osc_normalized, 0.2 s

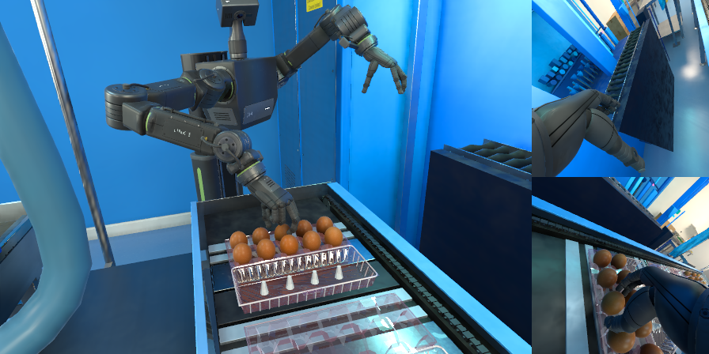R 470 -469 55, 0 0 -100, 100 0 0, 43, tips 13 12 105, 20 68 105, 5 67 106, -9 34 56, -18 33 50. L 568 -40 289, 0 0 -100, -100 0 0, 81, tips 13 10 103, 18 -89 104, 3 -90 105, -11 -90 102, -24 -88 86. Camera 809 -1018 420, -52 78 -36, 84 53 -7

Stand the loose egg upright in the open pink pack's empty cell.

[0.004, -0.002, 0.034, 0.000, 0.000, 0.000, -0.01, 0.000, 0.000, 0.000, 0.000, 0.000, 0.000, 0.000, -0.006, -0.005, 0.000, 0.000, 0.000, 0.000, 0.000, 0.000, 0.000, 0.000, 0.000, 0.000, 0.000, 0.000, -1.00, 0.000, 0.000, 0.000, 0.000, 0.000, 0.000, 0.000, 0.000, 0.000, 0.000, 0.000, 0.000, 0.000, 0.000, 0.000]
